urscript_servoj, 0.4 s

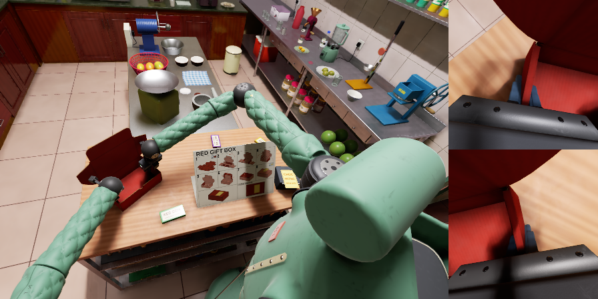R joints 84 43 -110 99 67 -64 75, 811 -222 22, 22 -4 -97, -18 -98 0, 8. L joints 77 26 -101 91 51 -61 67, 868 2 21, 44 -8 -89, -18 -98 0, 9. Torso joints 751. Base. Camera 257 257 1006, 21 -63 -75, -88 -45 13
servoj([1.4725, 0.7492, -1.9151, 1.7334, 1.1754, -1.1089, 1.3109]) # right
rq_move(236) # right
servoj([1.3381, 0.4597, -1.7568, 1.5958, 0.8959, -1.0686, 1.1771]) # left
rq_move(235) # left
set_torso([0.751])
set_base([0.000, 0.000, 0.0000])

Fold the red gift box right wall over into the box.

servoj([1.4749, 0.7587, -1.9234, 1.7490, 1.1268, -1.0953, 1.3318]) # right
rq_move(201) # right
servoj([1.3198, 0.4648, -1.7648, 1.6027, 0.8067, -1.0388, 1.2267]) # left
rq_move(254) # left
set_base([0.000, 0.000, -0.0005])
